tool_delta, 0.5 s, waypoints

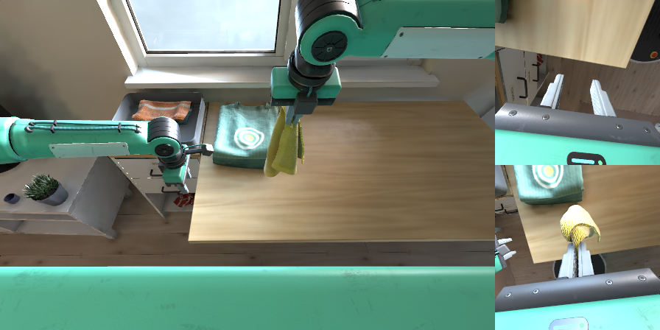R 97 313 348, 0 97 25, 100 0 1, 4. L -192 565 334, 0 100 1, 0 1 -100, 43. Base. Head 0 54. Camera 1460, 0 81 58, 100 0 0

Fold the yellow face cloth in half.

R500500500500500500496 L500500500 B500500500
